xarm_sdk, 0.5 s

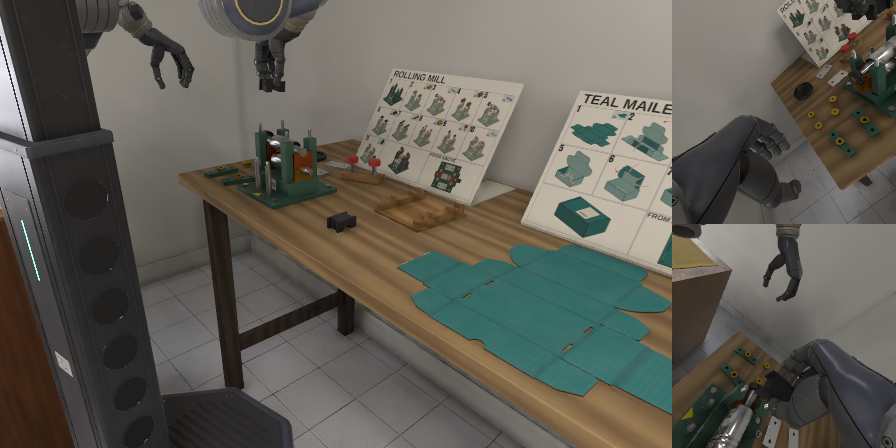R 425 79 272, 2 9 -100, 17 98 10, 29, tips 16 24 124, 21 68 125, 4 67 126, -12 65 122, -28 64 109. L 372 376 243, 0 0 -100, -94 34 0, 44, tips 15 -17 124, 21 -76 126, 4 -76 125, -13 -77 122, -28 -79 109. Base. Camera -405 -717 411, 74 54 -41, 59 -81 0
right.set_servo_cartesian([425.1, 78.9, 271.6, 174.4, 0.4, 169.9])
right.set_gripper_position(253)
right.move_thumb(15.6, 24.3, 124.4)
right.move_index(20.5, 68.4, 125.3)
right.move_middle(3.8, 67.3, 125.9)
right.move_ring(-12.3, 64.9, 121.6)
right.move_little(-27.9, 64.1, 108.9)
left.set_servo_cartesian([371.6, 376.2, 242.6, 179.9, 0.1, -109.8])
left.set_gripper_position(386)
left.move_thumb(14.8, -17.3, 124.3)
left.move_index(21.4, -75.9, 125.8)
left.move_middle(3.8, -75.9, 125.2)
left.move_ring(-13.0, -76.9, 122.1)
left.move_little(-27.7, -78.7, 109.5)
base.move(0.0, 0.0, 0.0)

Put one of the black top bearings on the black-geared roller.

right.set_servo_cartesian([435.6, 96.0, 187.4, 174.0, 0.5, 169.0])
right.set_gripper_position(120)
right.move_thumb(15.1, 47.0, 117.7)
right.move_index(20.1, 56.6, 122.0)
right.move_middle(4.8, 59.3, 121.9)
right.move_ring(-12.3, 63.1, 121.1)
right.move_little(-28.0, 64.0, 108.9)
left.set_servo_cartesian([371.8, 376.0, 242.8, 179.9, 0.1, -109.8])
left.set_gripper_position(388)
left.move_thumb(14.6, -17.1, 124.3)
left.move_middle(3.8, -76.3, 125.2)
left.move_little(-27.7, -78.9, 109.5)
